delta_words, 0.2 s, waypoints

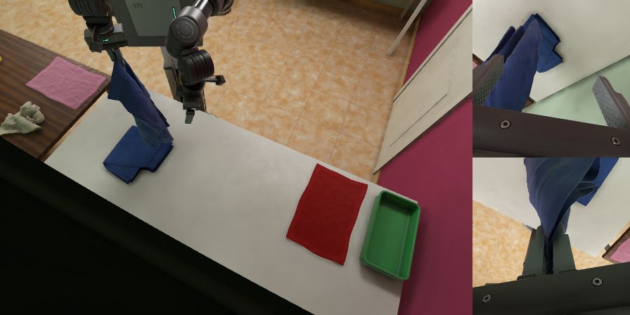R -382 629 673, 0 100 0, -96 0 -27, 6. L -154 689 546, -26 95 16, 8 19 -98, 103. Base. Camera 1272, 1 89 45, 100 -1 0

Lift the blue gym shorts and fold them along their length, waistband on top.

R left 2 up 1 away 7 ccw 17 close 1 L left 7 up 3 away 4 tipaway 2 cw 2 tipleft 2 B500500501
